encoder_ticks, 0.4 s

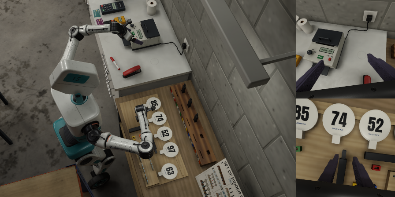R joints 107 50 -114 123 84 -74 -95, 411 -214 66, 14 -4 -99, -22 -97 0, 42. L joints 113 46 -82 88 76 -90 -132, 618 292 361, 61 9 -79, 14 -99 0, 128. Torso joints 342. Base. Camera -86 -936 2058, 27 39 -88, 86 -51 4
3262,2622,747,3444,3005,1204,965,42,3329,2577,1113,3053,2910,1027,544,128,342,0,0,2048

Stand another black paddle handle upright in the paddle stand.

3247,2612,766,3407,3107,1188,915,42,3329,2577,1113,3053,2910,1027,544,128,342,0,0,2048
